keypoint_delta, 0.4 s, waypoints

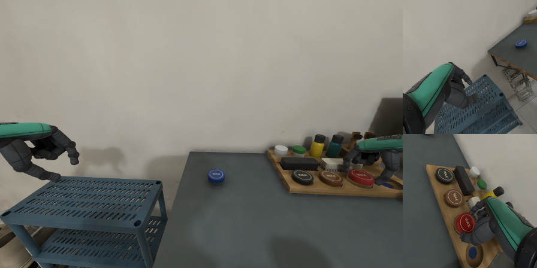R 461 294 353, 1 100 0, -56 1 83, 32, tips 16 14 125, 16 79 126, 7 45 62, -10 43 56, -22 41 51. L -293 183 260, 17 96 21, -26 25 -93, 14, tips 15 -26 124, 15 -68 125, 6 -43 74, -10 -40 66, -21 -39 60. Base. Head 6 10. Camera 342, -1 40 92, 100 3 0

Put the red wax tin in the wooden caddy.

R500508501492499512509499487t501516498i501485498m500500500r500499500l500500500 L500500500t500500500i500500500m500500500r500500500l500500500
